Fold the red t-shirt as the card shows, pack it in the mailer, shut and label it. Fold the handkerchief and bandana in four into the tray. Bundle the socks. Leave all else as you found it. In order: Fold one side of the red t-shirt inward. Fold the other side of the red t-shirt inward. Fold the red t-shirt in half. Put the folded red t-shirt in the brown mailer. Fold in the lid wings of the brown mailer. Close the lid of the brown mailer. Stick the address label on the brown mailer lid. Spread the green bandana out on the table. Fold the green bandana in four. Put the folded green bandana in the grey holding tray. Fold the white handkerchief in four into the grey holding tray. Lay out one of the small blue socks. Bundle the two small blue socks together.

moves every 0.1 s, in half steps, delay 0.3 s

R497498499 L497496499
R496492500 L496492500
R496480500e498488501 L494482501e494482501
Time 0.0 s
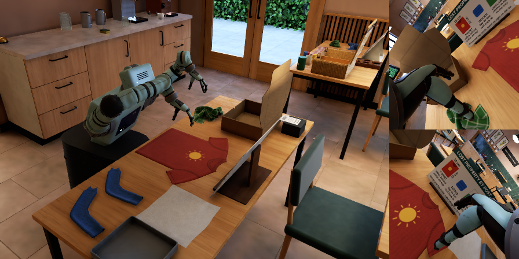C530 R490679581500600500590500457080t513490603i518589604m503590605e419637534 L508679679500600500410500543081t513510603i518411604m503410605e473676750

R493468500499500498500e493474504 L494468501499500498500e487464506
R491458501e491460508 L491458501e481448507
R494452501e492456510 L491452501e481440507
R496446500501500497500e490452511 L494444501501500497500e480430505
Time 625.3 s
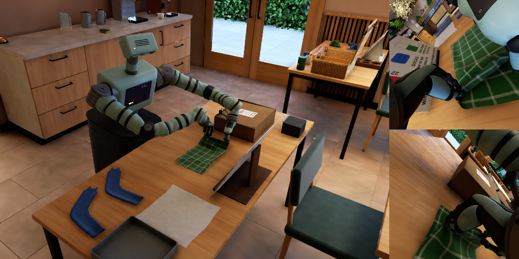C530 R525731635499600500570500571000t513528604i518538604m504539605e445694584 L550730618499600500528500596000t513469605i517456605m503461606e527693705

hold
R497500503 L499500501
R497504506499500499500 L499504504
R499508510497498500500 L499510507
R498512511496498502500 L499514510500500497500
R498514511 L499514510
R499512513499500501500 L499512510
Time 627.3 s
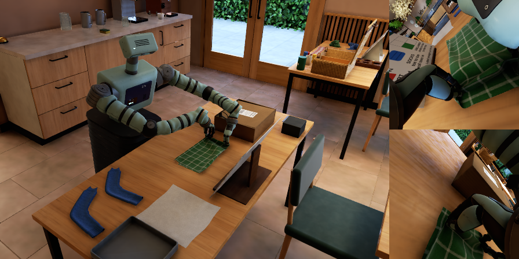C530 R526736640498600496570504571008t512528604i516549605m503549605e448694590 L551736622500600500529500596000t513469605i517456605m503461606e526696707

R502496504i500502500e507486504
R502496507e507488504
R500496506e507488504
R500498503e506490503
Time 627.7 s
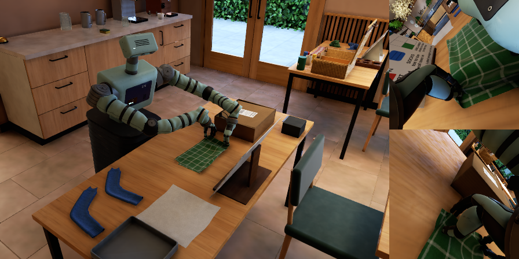C530 R527736641498600496570504571035t513515604i518563605m503563605e449692591 L551736621500600500529500596000t513469605i517456605m503461606e526696707

R497498500e504492501
R497500500e501496501
R497502500
R497504500
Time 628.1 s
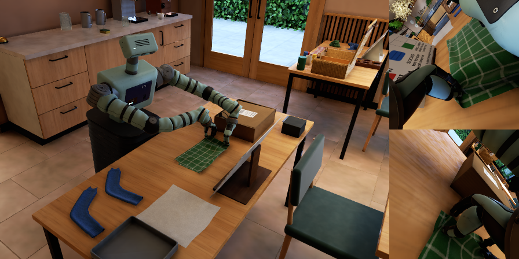C530 R528736642498600496570504571034t513516604i518563605m503563605e450690590 L551736622500600500529500596000t513469605i517456605m503461606e526696708

R496504499
hold
R497500500
R497500500
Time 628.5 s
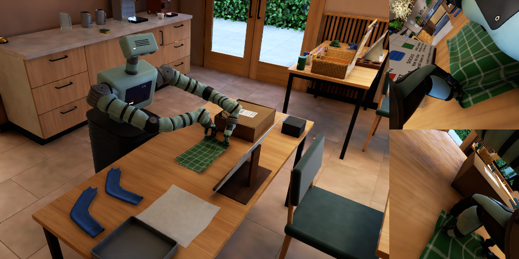C530 R528738642498600497570504571034t513516604i518563605m503563605e450690591 L551736622500600500529500596000t513469605i517456605m503461606e526696708

hold
Ri500500501
hold
R496500499500500500500
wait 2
R497502500501500499500i501500500
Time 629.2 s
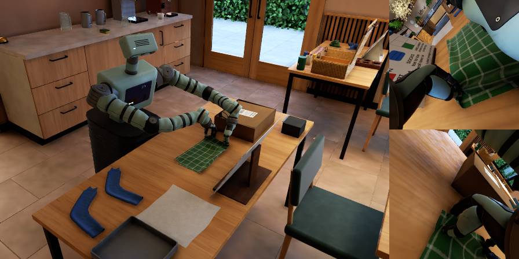C530 R528738642498600497570503571034t512516604i517562605m503563605e450690591 L551736622500600500529500596000t513469605i517456605m503461606e526696707

R496502499
R496502499501500499500i501501500
hold
hold
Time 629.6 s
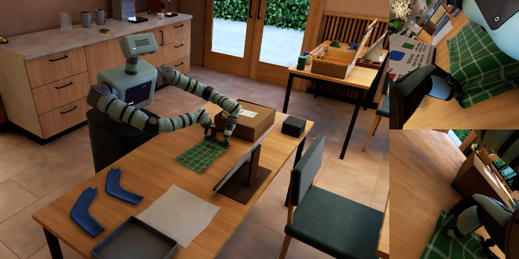C530 R528738642499600498570502571034t513516604i518562605m503563605e449691590 L551736622500600500529500596000t513469605i517456605m503461606e526696707

Ri500501500
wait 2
Rt500504500i500495500m500496500
R496502499
R494502497t500504500m500496500
R496502496499500501500t500504500i500494500m500496500
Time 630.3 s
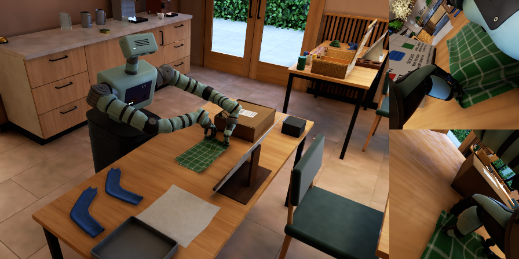C530 R528738642499600499570501571033t512516604i518562605m503562605e449691590 L551736622500600500529500596000t513469605i517456605m503461606e526696707

R496502496t500504500m500496500
R494502497t500504500m500496500
R493504496t500504500
R493506496t501506499i499494499
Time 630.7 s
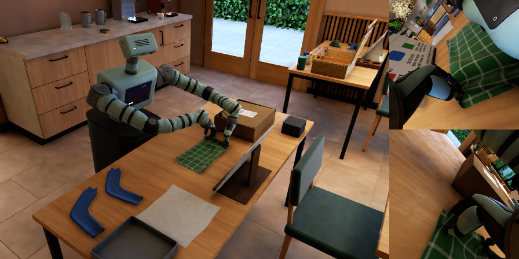C530 R528738642499600498570502571026t512519604i518558606m503557605e449691590 L551735622500600500529500596000t513469605i517456605m503461606e526696707

R494506497499500501500t502518495i499485496m500495498
Rt503527489i499479492m500491496
Rt502519492i499484494m500493497
Rt501506498i500494498m500497500
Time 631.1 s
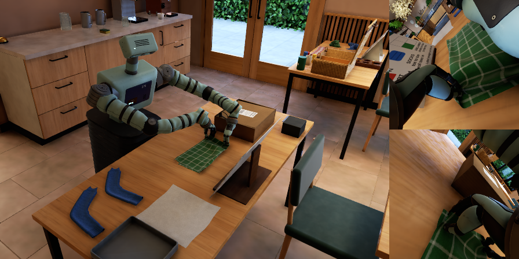C530 R527738641499600499570502571018t513524604i518556606m503554605e449691589 L551735622500600500529500596000t513469605i517456605m503461606e526696707

R496500499t500502500i500497500m500500501
Rt500499501i500498500m500501501
Rt500498501i500499500m500501501
Rt500498501i500499500m500500501
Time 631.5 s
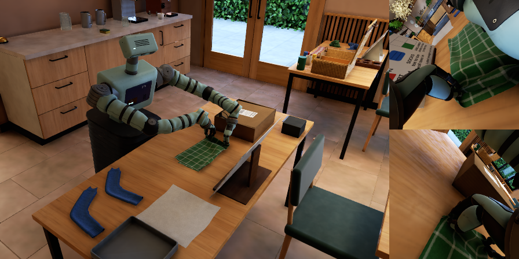C530 R527738641498600498570502571001t513534602i517546604m503549603e449691589 L551735622500600500529500596000t513469605i517456605m503461606e526696707

Rt500496502i500500501
Rm500501501
Rt501506498i500494498m500498500
Rt502518492i499487494m501493498
Rt504527485i499481490m501490496
hold
Ri501480490m500492496
Rt504526485i499480490m500491496
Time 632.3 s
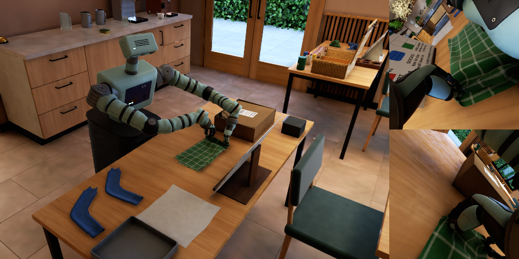C530 R527738641498600498570502571000t513534602i516545604m504546604e449691589 L551735622500600500529500596000t513469605i517456605m503461606e526696707

Rt504527485
R496504499i499479490
Ri498479489m500491495
Rt504528484m500490495
Ri498479488
hold
R494504500
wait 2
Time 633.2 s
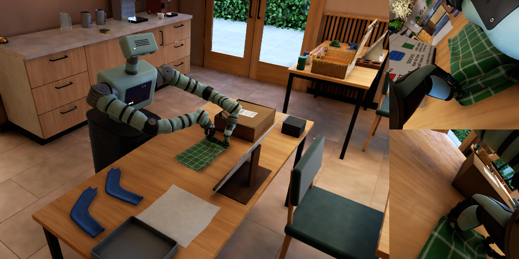C530 R527738641499600498570502571000t514534602i518545605m506545604e449691589 L551736622500600500529500596000t513469605i517456605m503461606e526696707

R494500500500500500500 L499494499
R493494499501500499500 L499490499
R493484496 L497484500
R493472493501500499500 L496478499
R490466493 L494474495500498500500
R488468489501500499500 L491474492
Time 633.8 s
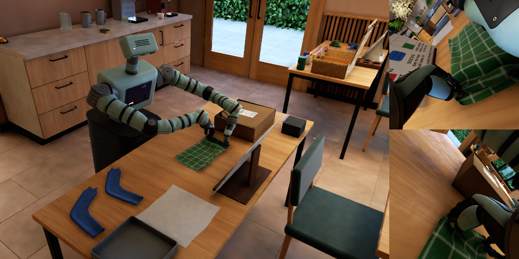C530 R527737641499600499570501571000t514534602i518545605m506545604e448691587 L551734621500600500529500596000t513469605i517456605m503461606e527695708

R490474488 L491480492
R491482492 L493486493
R493488496 L496490496
hold
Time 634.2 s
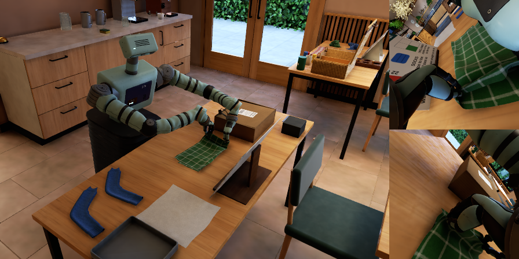C530 R525731638500600500570500571000t514534602i518545605m506545604e448689583 L550730620500600500528500596000t513469605i517456605m503461606e527693707

hold
hold
R499498501 L499500501
R500502503 L500504503
R503504506 L502512504
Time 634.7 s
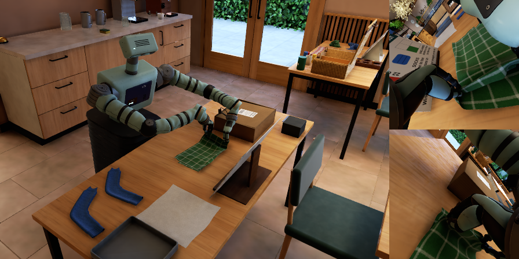C530 R525730638500600500570500571000t514534602i518545605m506545604e447689582 L549729619500600500528500596000t513469605i517456605m503461606e528693707

R504506507 L503516506
R504506507 L502518507499502499500
R503506506 L502516507
R502504504 L502512504
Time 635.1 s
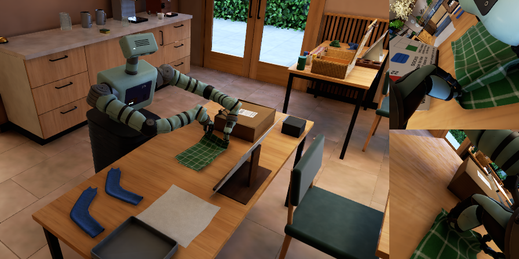C530 R526731639500600500570500571000t514534602i518545605m506545604e448689584 L550732620500600500528500596000t513469605i517456605m503461606e527694707

R500502503 L500506503
R497500500 L499502501
R496500499
R493504496
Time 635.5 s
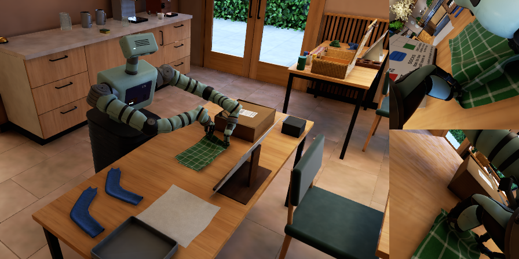C530 R527733640500600500570500571000t514534602i518545605m506545604e449689586 L551735621500600499529501596000t513469605i517456605m503461606e526696708

R491508495 L497498497
R491508492
R491506492 L496498499
R494504495
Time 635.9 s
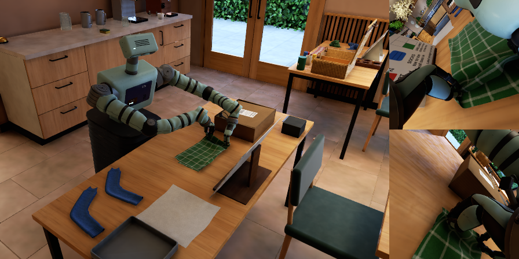C530 R527735639500600500570500571000t514534602i518545605m506545604e448691586 L551736621500600499529501596000t513469605i517456605m503461606e526696707

R496502499
R496500499
hold
hold
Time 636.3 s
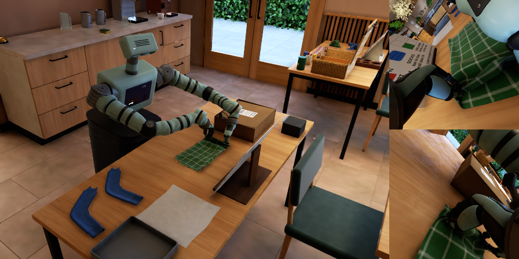C530 R526736638500600500570500571000t514534602i518545605m506545604e447692585 L551736621500600499529501596000t513469605i517456605m503461606e526696707

R497496500
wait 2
Rt502522489i498484492m498494496
Rt500503499i499501499m498506500
R497494500t499483502i500518501m499514501
Rt499477502i500521501m499518501
Rt499477502i500520501m499517501
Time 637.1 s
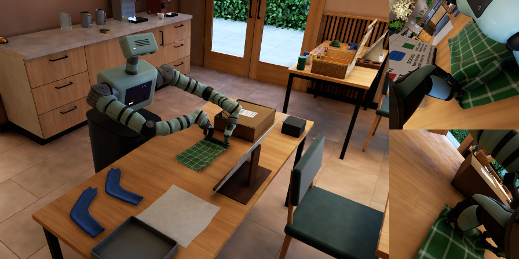C530 R526736638500600500570500571000t514534602i518545605m505545604e447692585 L551736621500600499529501596000t513469605i517456605m503461606e526696707

R496496499500498500500t500488500i500509499m499510500
Rt500496500i500502500
R497496500m500501500
R497492500
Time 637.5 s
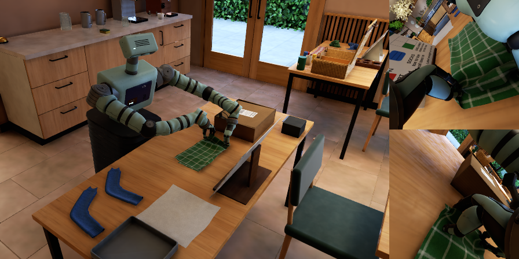C530 R526736638500600500570500571039t513513605i518566606m503564605e447692585 L551736621500600499529501596000t513469605i517456605m503461606e526696707

R497488500t500501500
R497484500
R494478500
R494474500
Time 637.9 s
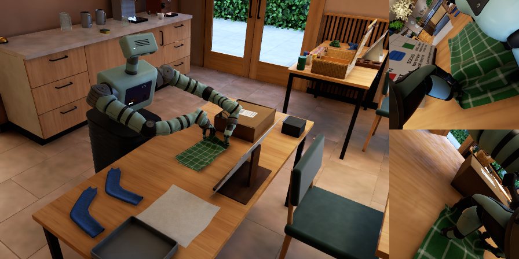C530 R526735638500600500570500572043t513511605i518567606m503567605e447691584 L551736621500600499529501596000t513469605i517456605m503461606e526696707

R496474499
R497480497
R499484499
hold
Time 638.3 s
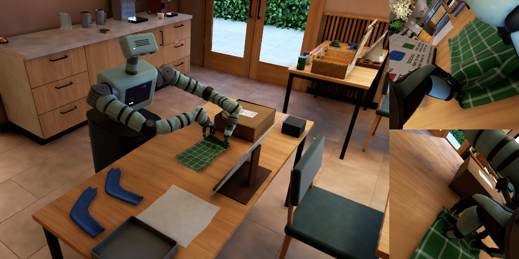C530 R525731638500600500570500572042t513512604i518566606m503567605e447689583 L551736621500600499529501596000t513469605i517456605m503461606e526696707

R496494502
hold
R497496500
Lt503469483i499517491m501508494
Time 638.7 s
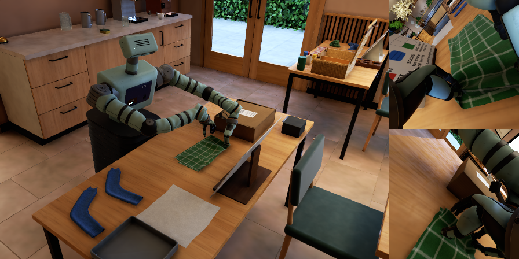C530 R525729638500600500570500572042t513512604i518566606m503567605e448688583 L551736621500600499529501596000t513469605i517456605m503461606e526696707

Lt497499498i500492501m501491501
Lt495514499m500491500
Li500492500m499491500
Lt497513500i500492499m499491499
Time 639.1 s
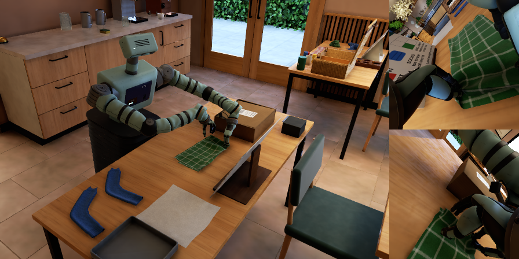C530 R525729638500600500570500572042t513512604i518566606m503567605e448688583 L551736621500600499529501596000t513468605i517454605m505458606e526696707

Lt499505500i500491500m499491500
Li500488500
Li500489500m500497500
hold
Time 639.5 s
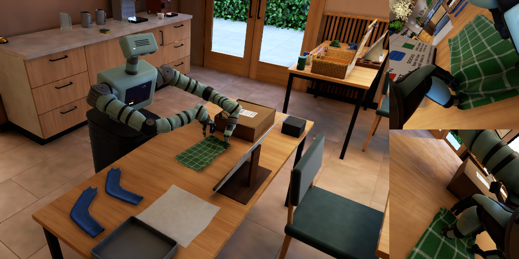C530 R525729638500600500570500572042t513512604i518566606m503567605e448688583 L551736621500600499529500596024t509481604i517444605m504447605e526696707

hold
hold
hold
R491494495501504499500 L497492500
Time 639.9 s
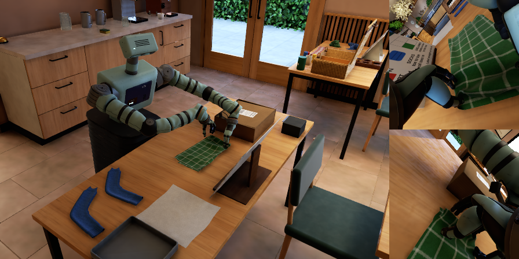C530 R525729638500600500570500572042t513512604i518566606m503567605e448688583 L551736621500600499529500596031t509482604i517433605m504444605e526696707

R483490489501506499500 L497486500
R472486480500510500500 L499476501
R465484473500516500500 L499468501501500501500
R464482472501516501500 L497466503
R465482473501516501500 L497468503
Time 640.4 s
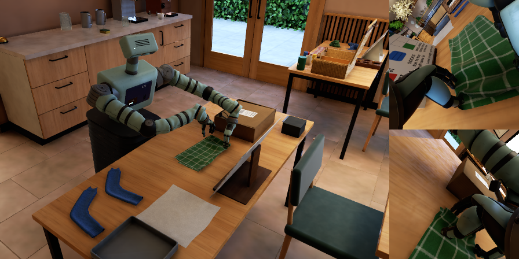C530 R522727635500600500573500568042t513512604i518566606m503567605e445689578 L551733621500600499529500596031t509482604i517433605m504444605e527695708

R474486478500512500500 L499476501
R481490485500508500500 L499482501
hold
R496496499
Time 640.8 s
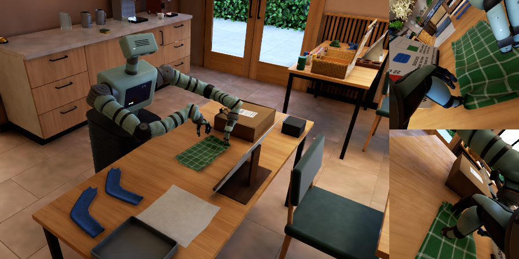C530 R516725630501600501580499560042t513512604i518566606m503567605e440688570 L551728622500600500529500596031t509482604i517433605m504444605e528692708

hold
hold
R488496492500506500500t500505500i500494500m500495500 L494494503500494500500t504501500i500506500m500495500
R478494482500514500500 L493492507500490500500
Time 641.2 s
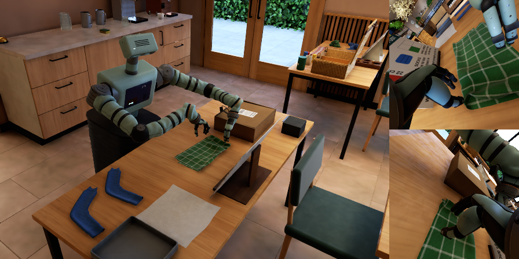C530 R515724629500600501582499558042t513512604i518566606m503567605e439688568 L551727622500600500529500596031t509482604i517433605m504444605e528691708

R469492474500520500500t500505500m500495500 L489490512500486500500
R462492467499526501500t500503500i500497499m500499500 L486490515500480500500
R456494462499530501500t501510498i499493498m500497499 L486490517500476500500
R455494461500532500500t500501500i500499500m500499500 L485490519500474500500
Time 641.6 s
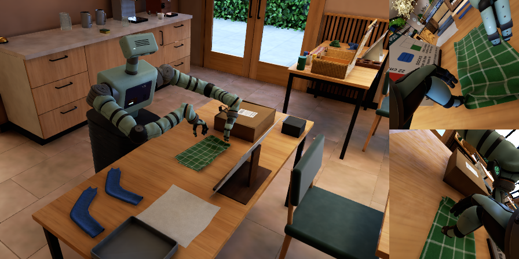C530 R510723624500600501588499547032t513517605i518561606m503562605e436688564 L550726624500600500520500598031t512483604i517438605m504439605e528691711

R456496459499532501500i500502500 L482490519500472500500
R459496459499532501500i500504501 L481492520500472500500
R462496462499530501500 L481494520500472500500
R465498464500530503500 L479496519500470500500
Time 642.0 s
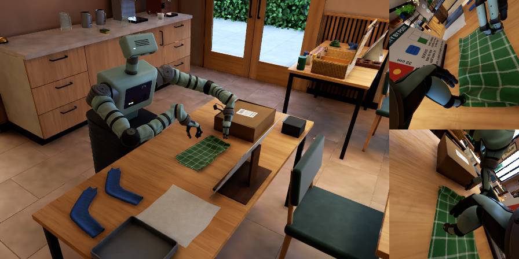C530 R502723616500600500596500527027t513520604i518558605m503560605e428688557 L547724627500600500502500600031t512483604i517439605m504439605e527689719

R469498466501530501500 L478498521500470500500
R472500466500530500500 L478498521500470500500
R472502466499528501500 L478498521500470500500
R473502467499528501500 L477500522501470501500
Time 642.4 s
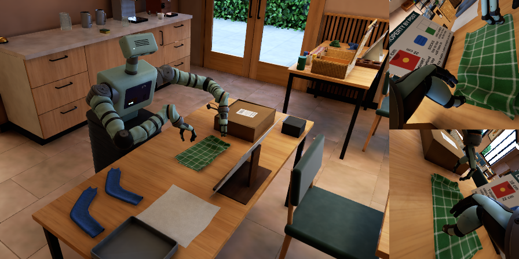C530 R494723608500600501600500504030t513518605i517561606m503561605e422688551 L543724632500600499479501598031t512483604i517439605m504439605e526687727

R475504468500528500500 L475502521501468501500e492506512
R476506470500526500500 L475504521501468499500
R478508471499526501500 L474506522501468499500
R479510475499526501500 L472508521500466500500
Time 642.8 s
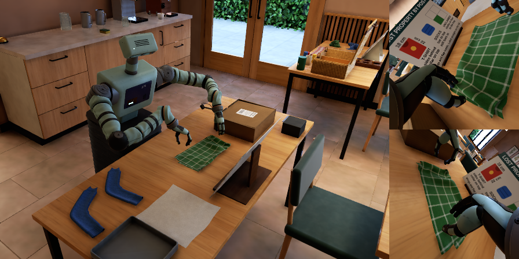C530 R489724601500600501598500482030t513518605i517561606m503561605e416688549 L539725637500600500456500590031t512483604i517439605m504439605e524686732

R482510478499522499500 L474506519500468500500
R485510481499518499500 L477504519500472500500
R485508486500516500500 L481504515501478501500
R490504490500512500500 L486504509501486501500
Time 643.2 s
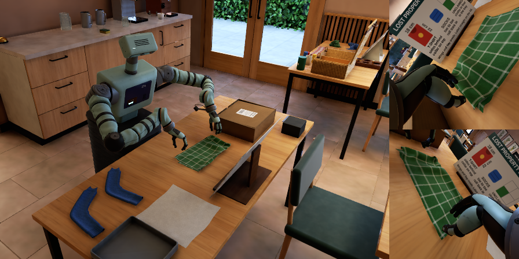C530 R485727595500600500593500463030t513518605i517561606m503561605e413689547 L533727641501600500435500576031t512483604i517439605m504439605e522688734

L490500505500492500500
L496498502
hold
hold
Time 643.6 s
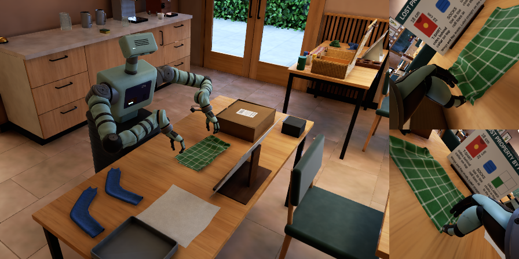C530 R483728592500600500589500455030t513518605i517561606m503561605e412690547 L530728643500600500426500567031t512483604i517439605m504439605e522689734

hold
R497502500 L496502502
R497510500 L494510503501502501500
R499518501 L494518503503502503500
R499524501 L494524503
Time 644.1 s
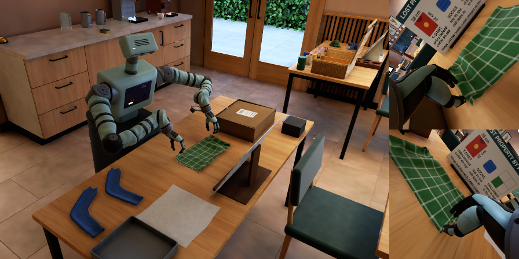C530 R483729592500600500590500456030t513518605i517561606m503561605e412690547 L530729644500600500426500567031t512483604i517439605m504439605e522689734

R499528501 L496526502501500501500
R499528501 L497526500
R497520500 L499520501
R497510500500500500500 L497512500
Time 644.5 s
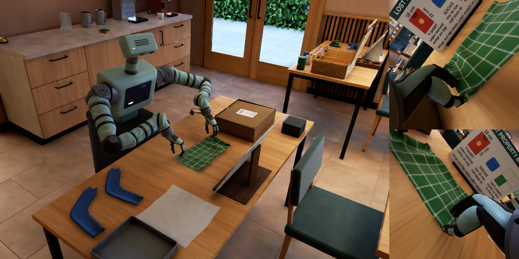C530 R483734592500600500590500455030t513518605i517561606m503561605e410693548 L530734644498600502426498568031t512483604i517439605m504439605e520692734

R497504500 L497504500
hold
Li501500501
hold
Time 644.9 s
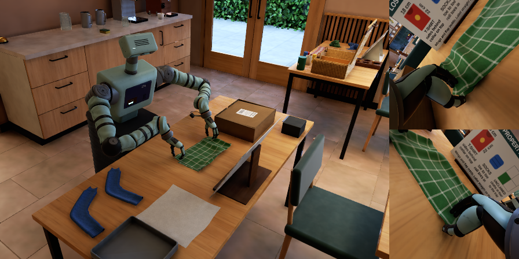C530 R483738592500600500590500456030t513518605i517561606m503561605e410695549 L530737644499600502426498568031t512483604i517439605m504439605e519694734

hold
Lm500499501
hold
hold
